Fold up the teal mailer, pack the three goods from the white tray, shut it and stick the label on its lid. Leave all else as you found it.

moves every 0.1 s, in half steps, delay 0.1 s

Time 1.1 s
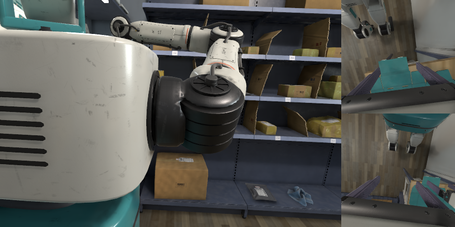C512 R463537399500600500400500506128e536481382 L398574411500600500400500505128e334511372

hold
B495500494
B482500480
L501498498 B466501462
L503496495 B454502448
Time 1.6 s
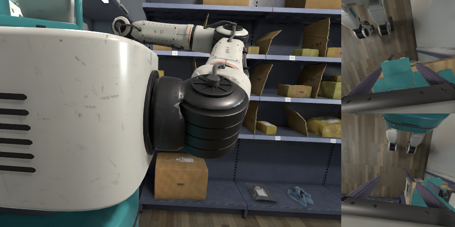C512 R467538394500600499400500510128e537481376 L402575409500600499400500509128e335511372

R503498495 B450503443
B453502447
R499500502 B463501458
B479501475
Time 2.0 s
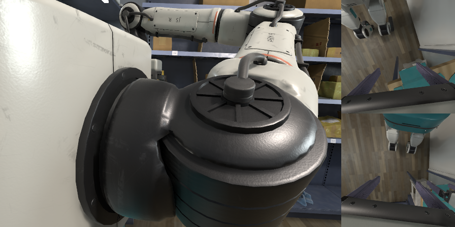C512 R478537368500600500403500526128e545481341 L417574394500600500403500526128e345511370

B496501491
R497504508 L497504505 B508500496
B515500491
B521500483
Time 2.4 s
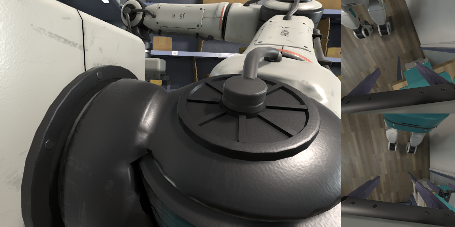C512 R481538367500600500404500530128e547481332 L420574394500600500404500529128e348511371

B527499476
R502500501 L503502502 B534499471
L503500502 B540499465
B545498460
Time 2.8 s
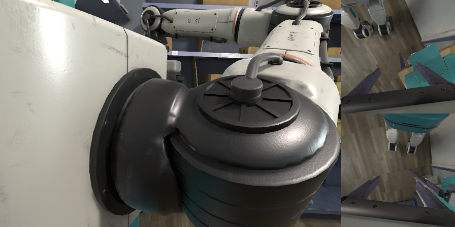C512 R492537376500600500407500537128e554481336 L434574408500600500407500537128e358511388

B551498456
B556498452
L502502501 B560497448
B563496445
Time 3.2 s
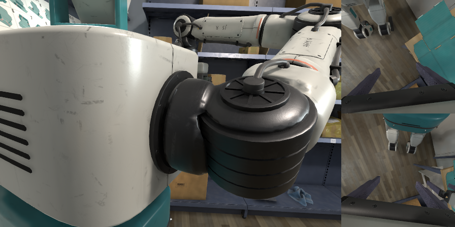C512 R513537391500600500413500550128e568481342 L460574431500600500413500549128e382511420

B566496443
B568496441
B569496439
R501500498 B570496439
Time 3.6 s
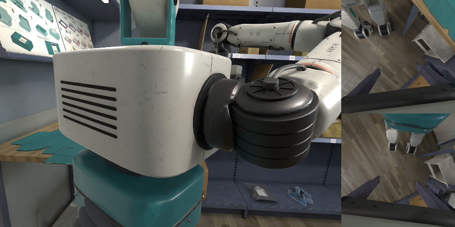C512 R544537405500600500424500564128e589481347 L499574454500600500423500564128e419511457

B570496439
B569496440
B568497441
B566497444
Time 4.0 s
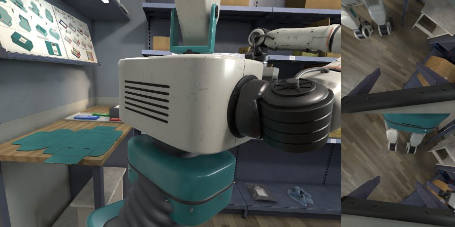C512 R578537413500600500437500578128e611481348 L543574470500600500437500577128e465511488

B562497446
B558497449
B554497453
B550498457
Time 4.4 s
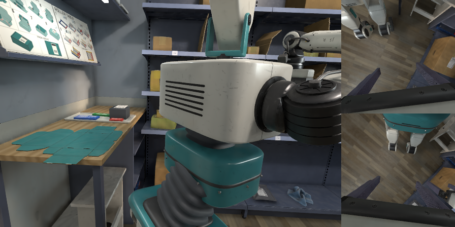C512 R608537415500600500451500587128e631481346 L583574477500600500450500587128e511511508

B544499462
B538499467
B532499472
B526499478
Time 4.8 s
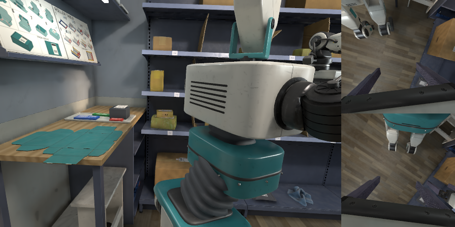C512 R629537414500600500461500592128e645481342 L611574478500600500460500592128e545511518

R499500502 B519500484
L496498502 B511500490
hold
B501500502
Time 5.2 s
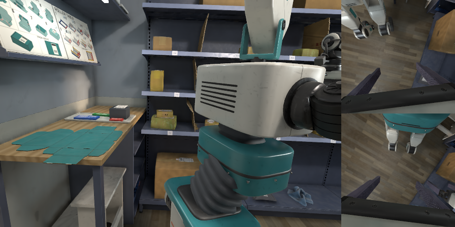C512 R637538413500600500465500594128e651481340 L622574478500600500465500594128e560511521

B501500506
L502502501 B502500510
B503500514
B504500519
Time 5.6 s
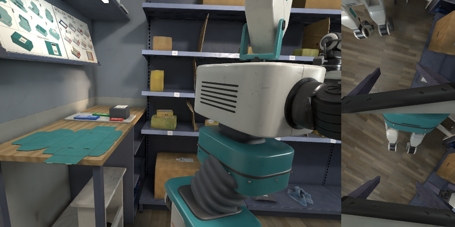C512 R637537415500600500463500593128e652481342 L620574480500600500462500593128e558511521

B505500523
B506500526
B507501530
R499500502 B507501534
